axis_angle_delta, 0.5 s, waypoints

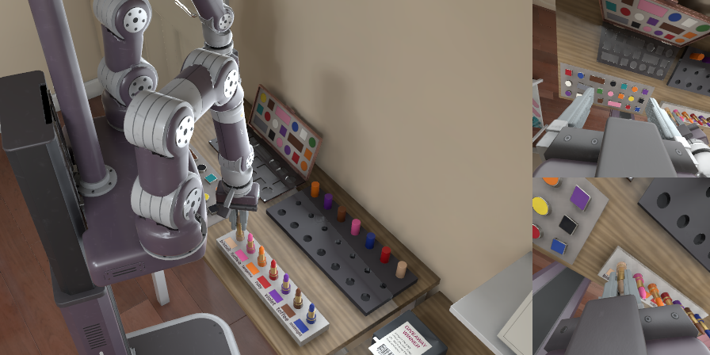R 241 -13 81, -1 0 -100, 89 -45 0, 13. L 293 276 254, 1 0 -100, 35 -94 0, 94. Base. Camera -28 -1000 1260, 23 67 -71, 94 -33 -1

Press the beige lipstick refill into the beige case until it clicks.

right position: 0.0 -0.1 -3.0; rotation: 0.70 -0.71 -0.11 0.1; gripper: 0.0
left position: -0.1 0.0 0.0; rotation: 0.77 0.63 0.04 0.1
base: 0.0 0.0 0.0
